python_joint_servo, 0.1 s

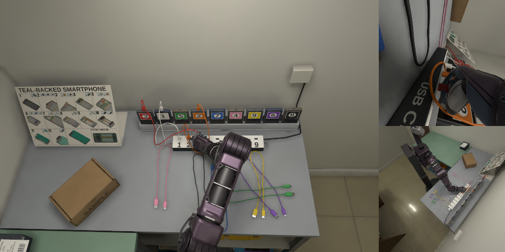R joints 23 110 -102 100 -63 -58 118, 219 -647 43, 28 -82 -50, 96 23 15, 0, tips 10 35 87, 14 58 92, 6 38 53, -8 36 47, -19 35 43. Torso joints 646. Base. Camera -31 -23 1240, 22 -47 -85, -95 -30 -8
arm.servo_j([0.397, 1.918, -1.782, 1.751, -1.100, -1.018, 2.065])
arm.gripper.move(0.000)
arm.move_thumb(0.010, 0.035, 0.087)
arm.move_index(0.014, 0.058, 0.092)
arm.move_middle(0.006, 0.038, 0.053)
arm.move_ring(-0.008, 0.036, 0.047)
arm.move_little(-0.019, 0.035, 0.043)
torso.move(0.646)
base.move(0.000, 0.000, 0.000)

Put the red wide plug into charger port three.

arm.servo_j([0.394, 1.928, -1.777, 1.755, -1.108, -0.998, 2.068])
arm.move_thumb(0.019, 0.058, 0.068)
arm.move_index(0.023, 0.022, 0.064)
arm.move_middle(0.006, 0.038, 0.052)
arm.move_ring(-0.009, 0.035, 0.047)
arm.move_little(-0.018, 0.035, 0.044)
